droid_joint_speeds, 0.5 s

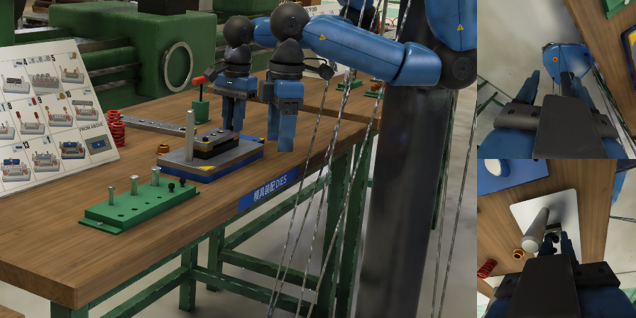R joints -1 -31 121 0 -90 144, 243 -214 86, 0 0 -100, -59 80 0, 19. L joints -21 -21 127 0 -107 13, 284 136 154, 0 0 -100, -14 -99 0, 65. Torso joints 831. Base. Camera 863 1323 529, -37 -88 -30, -93 36 7

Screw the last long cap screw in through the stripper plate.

[0.00, 0.00, 0.00, 0.00, 0.01, -2.24, 0.80, 0.00, 0.00, 0.00, 0.00, 0.00, 0.00, 0.31, 0.000, 0.000, 0.000, 0.000]
